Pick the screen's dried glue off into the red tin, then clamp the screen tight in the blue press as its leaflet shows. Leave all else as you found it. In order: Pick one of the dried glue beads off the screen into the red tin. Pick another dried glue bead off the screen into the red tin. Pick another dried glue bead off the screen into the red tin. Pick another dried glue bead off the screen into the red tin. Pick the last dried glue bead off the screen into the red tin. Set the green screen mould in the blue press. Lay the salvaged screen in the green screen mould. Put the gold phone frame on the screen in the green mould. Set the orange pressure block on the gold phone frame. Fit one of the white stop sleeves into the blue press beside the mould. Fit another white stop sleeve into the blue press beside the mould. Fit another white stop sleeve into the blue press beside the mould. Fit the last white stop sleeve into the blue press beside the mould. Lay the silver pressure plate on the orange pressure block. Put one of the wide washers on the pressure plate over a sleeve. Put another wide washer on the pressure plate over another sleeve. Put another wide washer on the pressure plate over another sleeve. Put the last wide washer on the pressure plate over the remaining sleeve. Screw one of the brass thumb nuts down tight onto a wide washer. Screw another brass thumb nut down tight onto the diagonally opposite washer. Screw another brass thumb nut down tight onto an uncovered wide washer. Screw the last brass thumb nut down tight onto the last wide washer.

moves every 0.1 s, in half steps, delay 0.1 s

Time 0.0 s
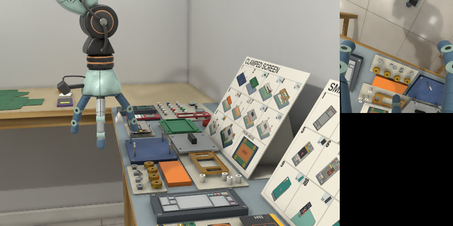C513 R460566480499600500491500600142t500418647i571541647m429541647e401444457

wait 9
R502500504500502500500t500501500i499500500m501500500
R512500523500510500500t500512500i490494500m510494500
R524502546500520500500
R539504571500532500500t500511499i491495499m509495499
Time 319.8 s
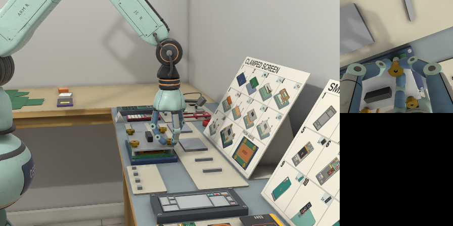C513 R499588533500600500427500432018t500482646i514503644m491516645e437463533

R496498506500572500500i479504491m508469487
Rt501519490i478507491m508469486
Rt501518490i476510491
hold
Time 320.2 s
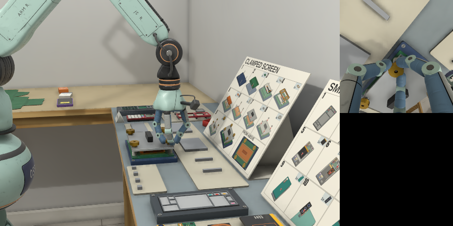C513 R499588533500600500405500468019t500482646i515500644m490516645e437463533

Rt501514493i482506493m509477490
Rt500505498i495501498m504494497
Rt500499500i501501500m499500500
Rt500497500i503502500m497501500
Rt500497500i502503500m495501501
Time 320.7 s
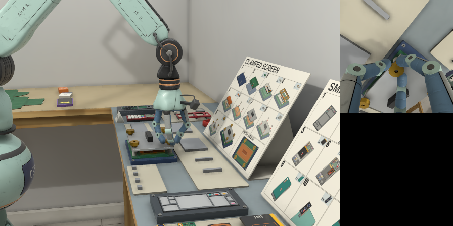C513 R499588534500600500405500469022t500481646i518499644m490518645e437463533

hold
Rt500499500
R500500500i499502500
R500498500i498502500
R500480500
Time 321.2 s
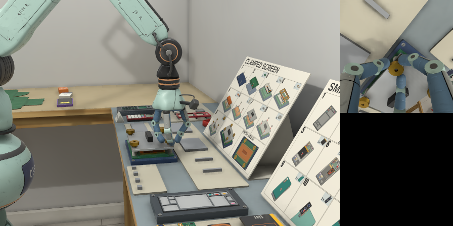C513 R498588534500600500405500469027t500478646i520501644m486519646e437463533

R500458498
R501434492i500501500m499499500
R501418484i501504501m497497500
R504412478t500499501i501506502m495495501
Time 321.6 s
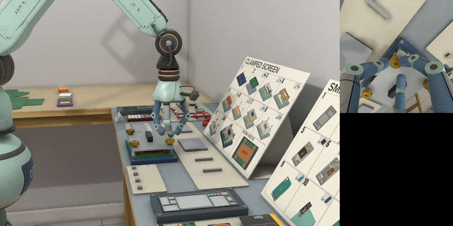C513 R498579533500600500405500468027t500478646i519503645m486518646e432459532

R504418476i501507502m495495501
R504434480t500499500
R503452486i501503500m498498500
R502476494
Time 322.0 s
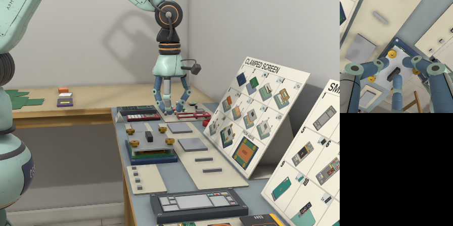C513 R499562529500600501405501468029t500477647i520510646m481513646e425454531

R500494498i500501500
hold
hold
hold
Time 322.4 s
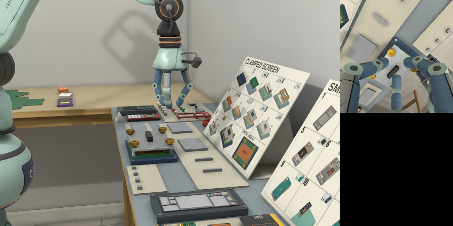C513 R499559528500600500405500468030t500477646i520511646m480512646e423453530

hold
hold
hold
hold
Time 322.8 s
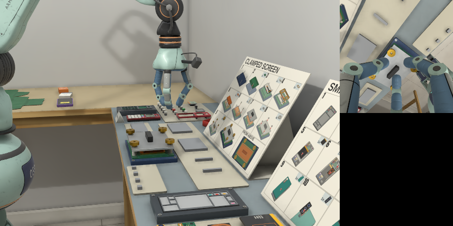C513 R499559528500600500405500468030t500477646i520511646m480512646e424453530

hold
hold
hold
hold
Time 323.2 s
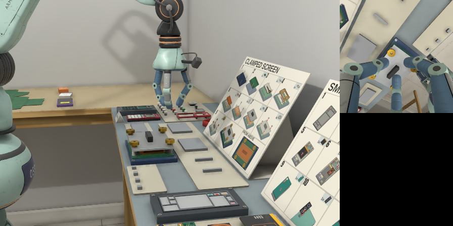C513 R499559528500600500405500468030t500477646i520511646m480512646e424453530

done
